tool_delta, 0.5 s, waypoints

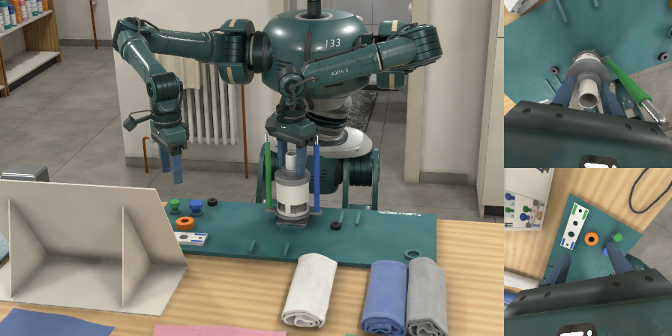R -216 722 1636, 1 100 0, -45 1 89, 66. L 66 728 1659, -1 100 0, -68 0 73, 46. Base. Camera 886, -2 40 92, 100 4 0

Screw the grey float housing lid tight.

R500500500 L500500500500500532490 B500500500
